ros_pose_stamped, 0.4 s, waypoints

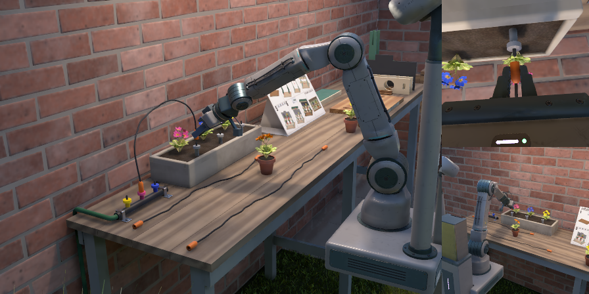R 676 100 164, 77 -2 -64, 2 100 0, 15. Base. Camera -313 1516 681, 51 -80 -31, -85 -52 -4
pose: {position: {x: 0.6760, y: 0.0997, z: 0.1636}, orientation: {x: 0.010, y: 0.906, z: -0.004, w: 0.423}}
gripper: {position: 0.0147}
base: {forward: 0.0000, left: 0.0000, turn_left: 0.000}

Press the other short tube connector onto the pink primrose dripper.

pose: {position: {x: 0.6769, y: 0.1015, z: 0.1520}, orientation: {x: 0.014, y: 0.906, z: -0.006, w: 0.423}}
gripper: {position: 0.0000}
